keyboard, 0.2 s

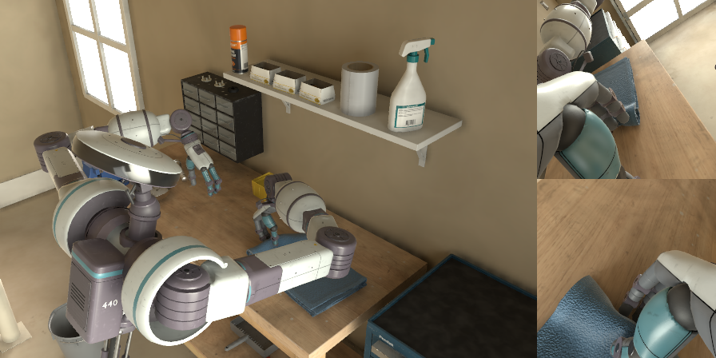R -28 1202 1603, 22 94 -27, -59 35 73, 34, tips 21 29 153, 29 83 155, 5 85 155. L -274 1010 1690, 1 100 1, -73 0 68, 84, tips 21 -5 153, 29 -110 155, 5 -110 155. Camera 1255, -1 50 86, 100 3 0

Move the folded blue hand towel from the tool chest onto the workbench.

R> z18 thumb 0 -1 0 index 1 2 0 middle -1 6 0
